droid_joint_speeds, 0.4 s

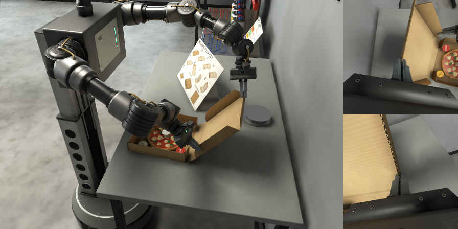R joints 77 24 -116 104 -42 -63 -26, 586 -153 112, 73 1 -69, 0 -100 -1, 2. L joints 100 0 -124 41 -42 39 -121, 744 39 302, 19 -41 -89, -98 1 -21, 2. Torso joints 845. Base. Camera 698 -1052 1022, -20 76 -62, 97 25 0

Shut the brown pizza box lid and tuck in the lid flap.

[-0.01, -0.01, 0.00, 0.00, -0.02, 0.00, 0.00, 0.71, 0.03, 0.51, 0.48, 1.15, 0.04, -1.21, 0.01, 1.00, 0.002, 0.000, 0.000, 0.000]
